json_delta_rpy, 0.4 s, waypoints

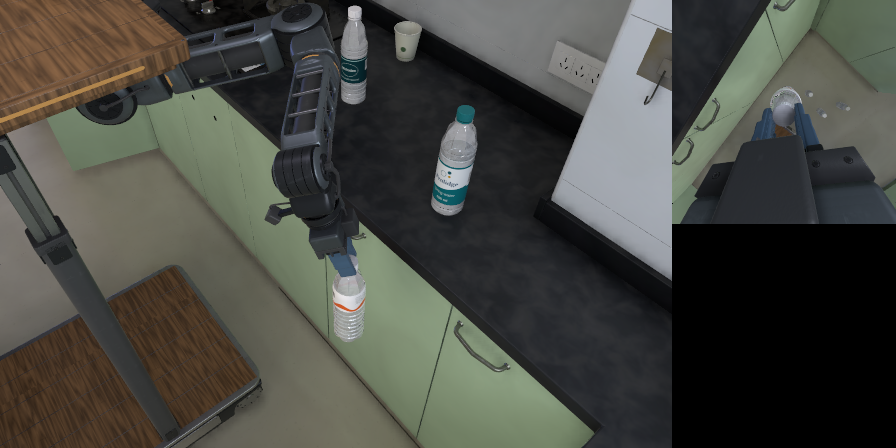R 472 -553 894, 24 -19 -95, -64 -76 0, 30. Camera 100 -1005 1643, 41 53 -74, 79 -62 -1

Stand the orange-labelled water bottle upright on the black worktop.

{"arm": {"position": {"x": 26.5, "y": 37.7, "z": 137.2}, "rotation": {"roll": -0.1, "pitch": 0.4, "yaw": 2.7}, "grip": 0.21}}
